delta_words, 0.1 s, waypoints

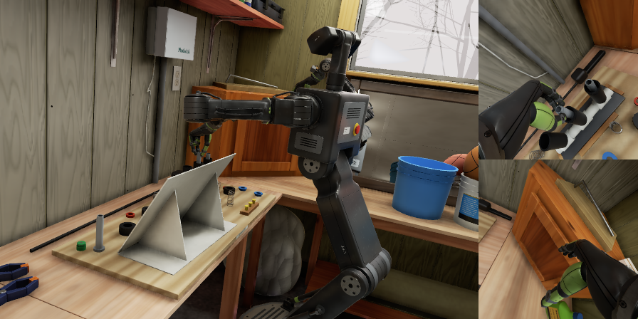R 334 139 1961, 0 100 0, -78 0 62, 96, tips 15 -12 123, 21 106 124, 4 106 125, -13 107 122, -28 104 102. L -124 377 1580, -2 100 1, 78 2 -62, 12, tips 15 -33 124, 24 -61 125, 6 -60 125, -10 -43 56, -22 -42 51. Base. Camera 584, 3 24 97, 99 -12 0

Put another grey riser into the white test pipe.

R near 1 tipaway 0 L down 19 near 2 tipaway 0 close 12t501491497i499504499m501504499r500500500l501501501 B500500500
